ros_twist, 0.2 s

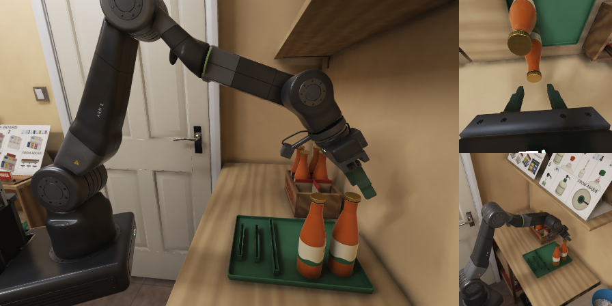R 663 -310 223, 52 -24 -82, 42 91 0, 48. Base. Camera 281 -590 414, 31 90 -29, 94 -33 -1

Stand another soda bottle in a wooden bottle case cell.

twist: {linear: {x: -0.002, y: -0.001, z: -0.088}, angular: {x: 0.00, y: 0.00, z: 0.00}}
gripper: {position: 0.048}
cmd_vel: {linear: {x: 0.000, y: 0.000}, angular: {z: 0.00}}
